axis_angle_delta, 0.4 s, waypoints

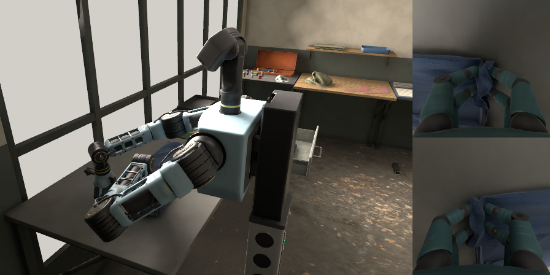R 541 8 755, 0 -12 -99, -3 -99 12, 11, tips 19 -16 129, 19 11 127, -19 11 127, -19 -11 128. L 345 12 755, 0 -12 -99, 0 99 -12, 9, tips 19 15 129, 19 -10 127, -19 -12 128, -19 13 128. Base. Camera -192 886 1512, 31 -86 -40, -94 -35 3

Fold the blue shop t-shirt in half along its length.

right position: -0.1 -0.7 -0.1; rotation: -1.00 -0.02 0.00 2.0; gripper: 2.8; thumb: 0.0 -0.7 0.2; index: 0.0 1.2 0.4; middle: 0.0 1.2 0.4; ring: 0.0 -1.2 0.3
left position: -0.1 -0.7 -0.2; rotation: -1.00 -0.01 0.01 2.1; gripper: 2.8; thumb: 0.0 0.8 0.3; index: 0.0 -1.1 0.4; middle: 0.0 -1.1 0.3; ring: 0.0 1.0 0.3
base: 0.0 0.0 0.0
